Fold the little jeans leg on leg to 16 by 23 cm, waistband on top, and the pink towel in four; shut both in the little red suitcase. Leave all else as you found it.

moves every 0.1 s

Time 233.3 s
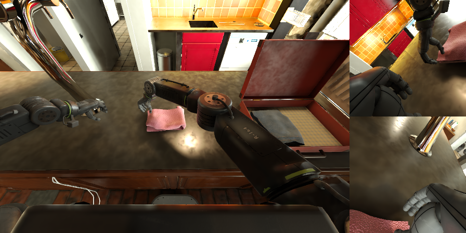C552 R460629359513599494408515537032t513517604i517562605m503562605r490562602l477564591e530567305 L415605334507598516459517411033t513483605i517438605m503438605r490438602l477436592e371551240 E500552

hold
hold
R501491497501500501500t500496500i500503500m500504500r500504500l500503500
R502483496501499501500t500491500i500509500m500509500r500509500l500508500
R502472495501498502500t500489500i500511500m500511500r500511500l500510500
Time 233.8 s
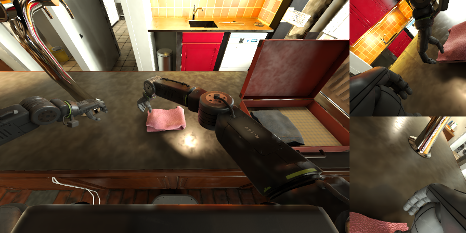C552 R460627359513599494408514537035t513515604i517564605m503563605r490564602l477565591e531566306 L415605334507598516459517411033t513483605i517438605m503438605r490438602l477436592e371551240 E500552

R504467493501497503500
R506469492502496504500
R510474491502495504500
R519480491501494505500l500501500
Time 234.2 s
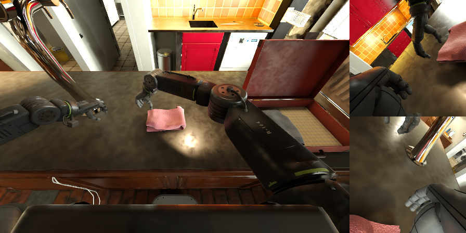C552 R461616357509600498406509533055t513506604i517573605m503573605r490573602l477574591e539561308 L415605334507598516459518411033t513483605i517438605m503438605r490438602l477436592e371551240 E500552

R528483491501494505500
R538487491501494505500e547498504
R544489491501493505500e550498501
R545492492500493505500e549501497
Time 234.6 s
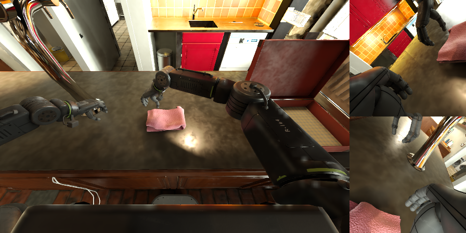C552 R472612354503600500404503526055t513505604i517573605m503573605r490573602l476575591e556560310 L415605334507598516459518411033t513483605i517438605m503438605r490438602l477436592e371551240 E500552

R544495492500493505500e545504495
R541499493500493505500
R540500493500493505500
R539501494500493505500
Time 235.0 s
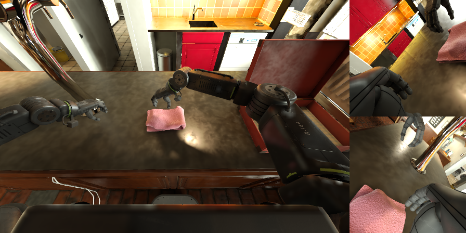C552 R485610352497600501402497518055t513505604i517573605m503573605r490573602l477575591e571562307 L415605334507598516459518411033t513483605i517438605m503438605r490438602l477436592e371551240 E500552

R539503493500493505500
R539504494500493505500
R539506494500493505500
R535506495500494505500
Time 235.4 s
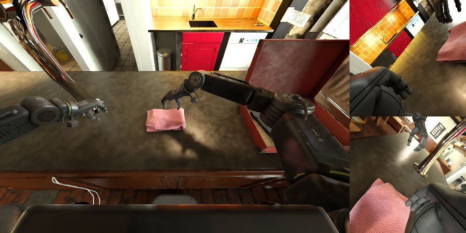C552 R498611350491600501401491510055t513505604i517573605m503573605r490573602l477575591e583566303 L415605334507598516459518411033t513483605i517438605m503438605r490438602l477436592e371551240 E500552

R531507496500495504500
R524506496500496503500e515505491
R518505497500497502500
R511503497
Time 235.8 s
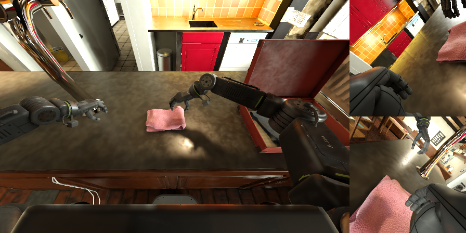C552 R507614349487599501401486504055t513505604i517573605m503573605r490573602l477575591e589569299 L415605334507598516459518411033t513483605i517438605m503438605r490438602l477436592e371551240 E500552

hold
hold
hold
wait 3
R500500500
